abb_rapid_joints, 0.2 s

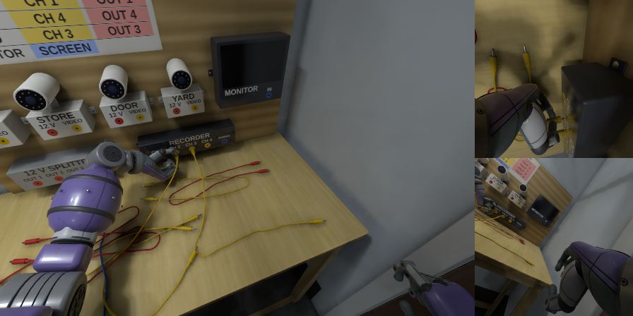R joints -31 6 34 142 80 -26 -51, 286 -300 81, 57 5 -82, 82 7 57, 18, tips 17 24 106, 17 70 108, 6 43 75, -10 40 66. L joints 58 19 -3 72 57 -70 136, 673 195 69, 74 -67 -6, 12 5 99, 0, tips 15 -35 106, 19 -55 109, 7 -45 63, -10 -44 56. Torso joints 408. Base. Head 0 43. Camera 177 0 514, 74 0 -68, 0 -100 0
T_ROB_R: MoveAbsJ [-30.9,6.2,34.4,141.8,80.1,-26.4,-51.3], vmax, fine, tool0;
T_ROB_R: g_MoveTo 17.6;
T_ROB_R: Set_thumb [16.6,24.2,106.4];
T_ROB_R: Set_index [16.8,70.2,107.8];
T_ROB_R: Set_middle [6.1,43.4,74.6];
T_ROB_R: Set_ring [-10.2,40.2,66.0];
T_ROB_L: MoveAbsJ [58.5,18.8,-2.6,72.2,56.7,-70.3,135.6], vmax, fine, tool0;
T_ROB_L: g_MoveTo 0.1;
T_ROB_L: Set_thumb [14.7,-35.2,106.1];
T_ROB_L: Set_index [18.7,-55.5,108.9];
T_ROB_L: Set_middle [6.6,-45.1,62.5];
T_ROB_L: Set_ring [-9.8,-43.6,55.6];
Set_torso [407.7];
Set_base [0.0,0.0,0.0];
Set_head [-0.1,42.5];

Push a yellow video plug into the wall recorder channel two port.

T_ROB_R: MoveAbsJ [-30.8,6.2,34.3,141.8,79.7,-26.5,-51.0], vmax, fine, tool0;
T_ROB_R: Set_thumb [16.6,23.3,105.7];
T_ROB_R: Set_index [16.2,70.3,107.8];
T_ROB_R: Set_middle [6.0,43.9,74.5];
T_ROB_R: Set_ring [-10.2,39.5,66.1];
T_ROB_L: MoveAbsJ [59.7,18.7,-2.7,70.1,56.8,-70.0,134.7], vmax, fine, tool0;
T_ROB_L: g_MoveTo 0.0;
T_ROB_L: Set_thumb [19.5,-54.2,95.2];
T_ROB_L: Set_index [22.5,-37.8,96.5];
T_ROB_L: Set_middle [6.6,-44.3,63.2];
T_ROB_L: Set_ring [-9.8,-43.2,55.5];
Set_base [0.1,-0.1,0.0];
